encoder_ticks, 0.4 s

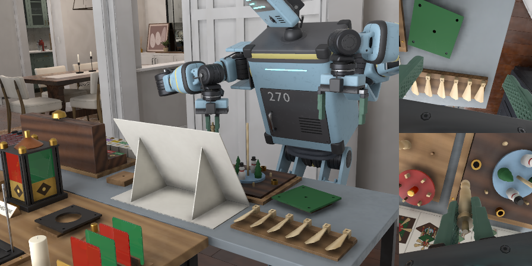R joints 102 36 -75 115 86 -101 48, 430 -138 176, 0 0 -100, -49 87 0, 17. L joints 146 61 -111 109 -73 93 -140, 450 330 282, 0 0 -100, 11 99 0, 110. Torso joints 438. Base. Camera 1658 788 551, -76 -61 -24, -62 78 -4
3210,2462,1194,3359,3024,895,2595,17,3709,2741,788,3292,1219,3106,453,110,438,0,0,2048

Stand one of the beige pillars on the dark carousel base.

3214,2344,1133,3253,2980,944,2598,0,3710,2741,788,3292,1220,3107,453,110,437,0,0,2048
